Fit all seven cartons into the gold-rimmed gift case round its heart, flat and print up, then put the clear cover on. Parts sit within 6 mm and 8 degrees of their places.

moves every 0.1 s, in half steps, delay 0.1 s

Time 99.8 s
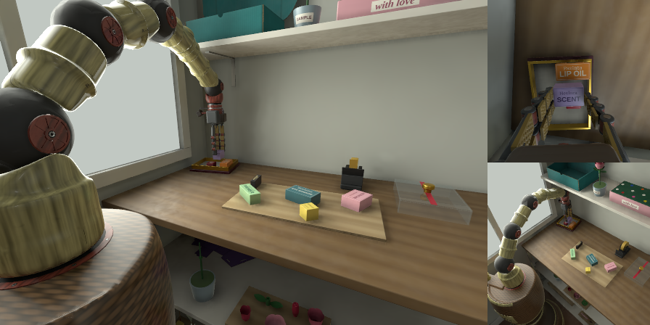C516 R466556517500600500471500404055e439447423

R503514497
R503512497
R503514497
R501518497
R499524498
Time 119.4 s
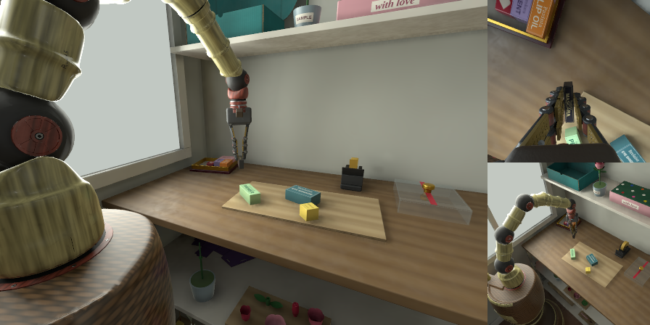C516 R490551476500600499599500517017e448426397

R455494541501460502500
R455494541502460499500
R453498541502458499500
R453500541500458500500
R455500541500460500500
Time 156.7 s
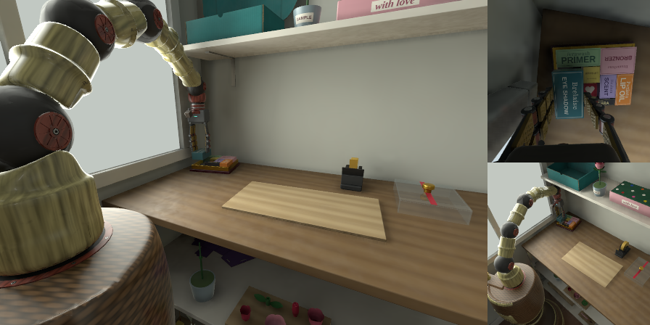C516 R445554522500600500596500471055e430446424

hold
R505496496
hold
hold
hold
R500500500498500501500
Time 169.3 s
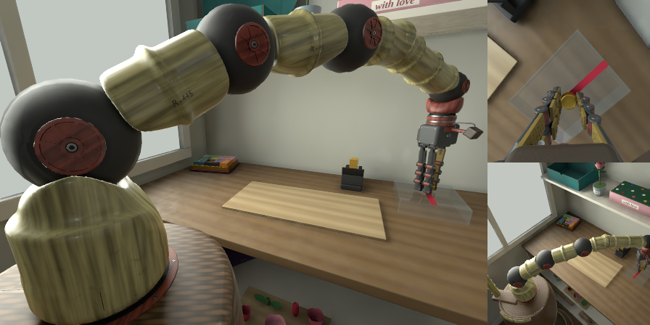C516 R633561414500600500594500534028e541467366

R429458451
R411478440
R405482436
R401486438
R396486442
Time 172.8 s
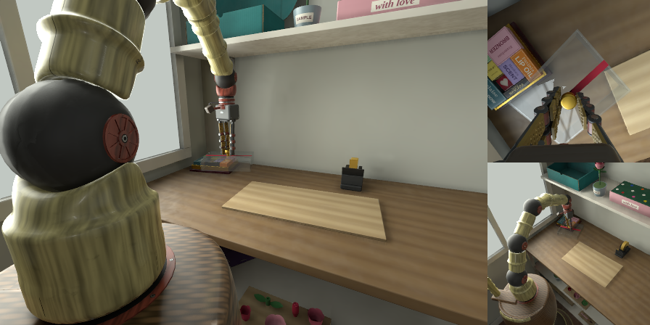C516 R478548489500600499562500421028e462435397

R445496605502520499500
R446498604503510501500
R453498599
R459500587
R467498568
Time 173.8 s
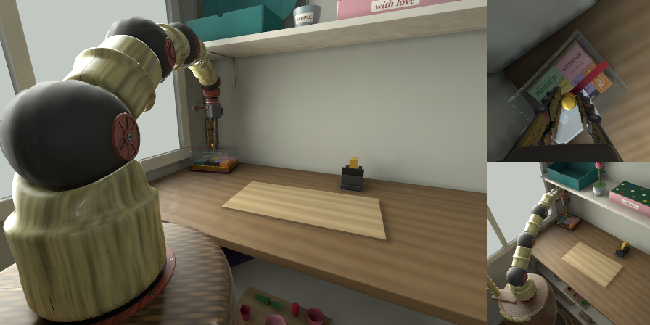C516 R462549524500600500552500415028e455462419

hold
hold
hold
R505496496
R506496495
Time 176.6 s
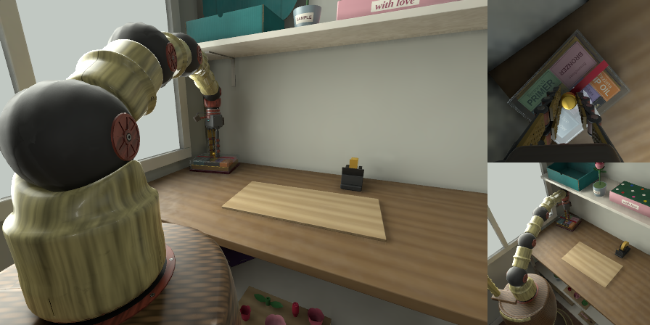C516 R462560523500600499552499415031e455468421

hold
hold
R501494497
R500480496500500500540
R499452494500500500540
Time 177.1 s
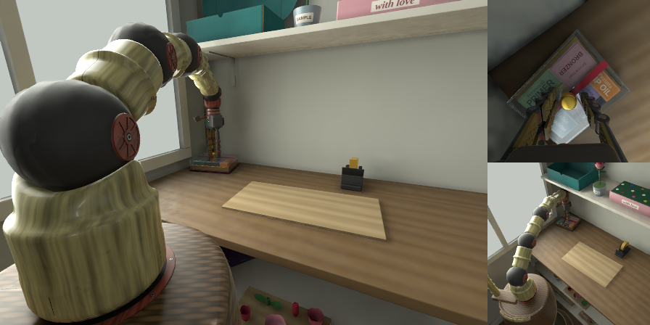C516 R462560523500600499552499415049e455468421

R499440474500500500540
R497452440500500500535
R495474408
R495478392
R496478385501500502500
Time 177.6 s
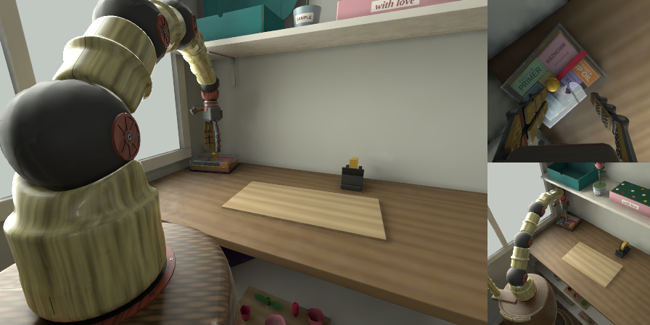C516 R461550508500600499552499415090e455447408

R496468385
R496460390
R495454403
R496460418
R496468444
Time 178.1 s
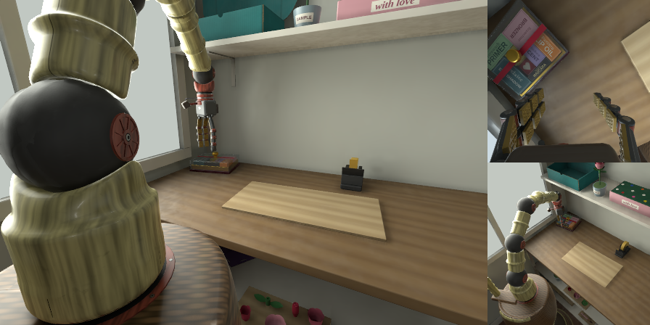C516 R460542483500600501552501415091e454426388

R499480465
R501490484
Re499490512
R501496497500500500500
hold
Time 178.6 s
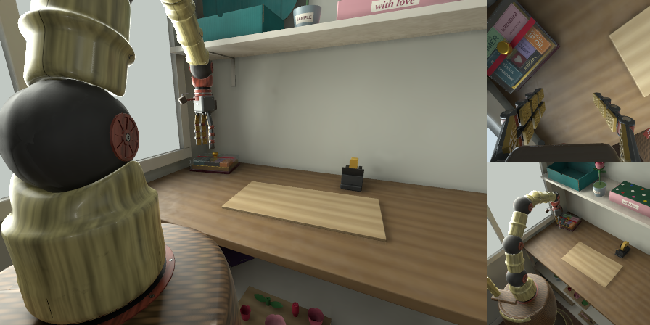C516 R459540478499600500552500415091e453423385

hold
hold
hold
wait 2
Re499502516
hold
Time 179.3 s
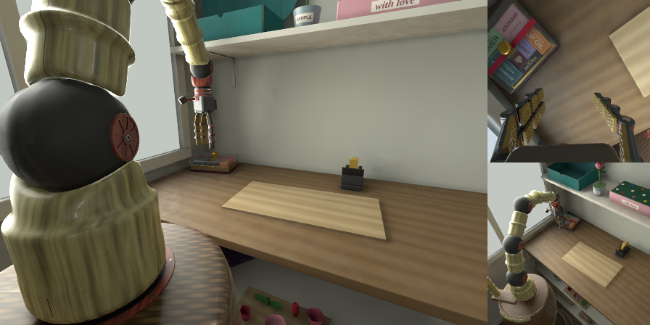C516 R459540478500600500552500415091e453422384

hold
hold
hold
hold
hold
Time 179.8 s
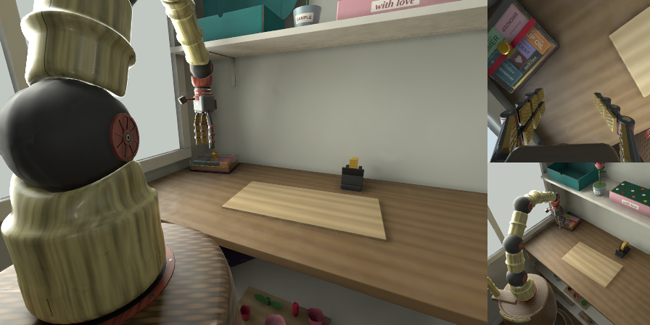C516 R459540478500600500552500415091e453422385

hold
hold
hold
hold
hold
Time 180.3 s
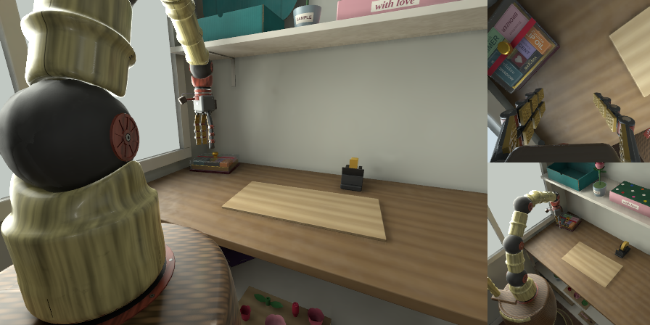C516 R459540478500600500552500415091e453422385

done
